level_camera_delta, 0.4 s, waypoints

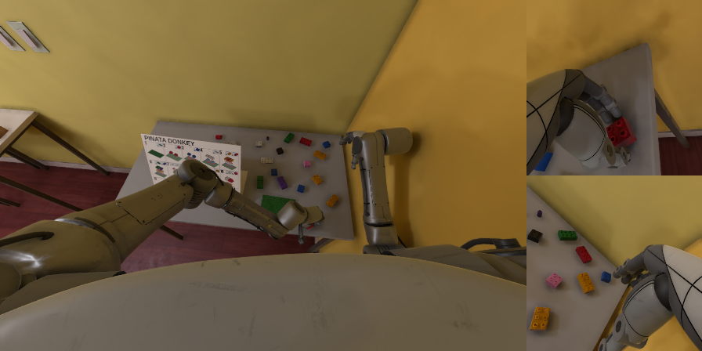R 344 628 460, 0 100 0, -7 0 100, 104, tips 9 -10 133, 25 112 135, 7 113 135, -11 113 131. L 203 828 228, 0 100 0, -93 0 -36, 44, tips 14 -21 134, 25 -81 135, 6 -81 136, -11 -44 72. Base. Camera 852, 0 87 50, 100 0 0

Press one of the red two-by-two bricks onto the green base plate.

R500500500500500500500 L501503500500500500484t502490500i500509500m500510500r500500500
